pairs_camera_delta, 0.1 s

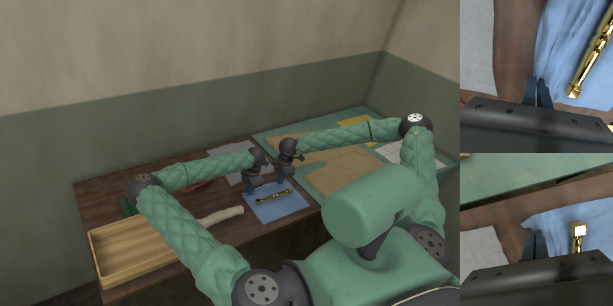R 246 136 1576, -8 78 62, 48 57 -66, 2. L 91 180 1502, -8 78 62, 48 57 -67, 6. Camera 1073, 7 -78 -62

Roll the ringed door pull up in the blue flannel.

R: position x=+2 y=-1 z=-4 rotation rx=+0.0 ry=+0.1 rz=-0.1 grip=-2 | L: position x=+1 y=+0 z=-4 rotation rx=-0.3 ry=-0.1 rz=+0.1 grip=-3
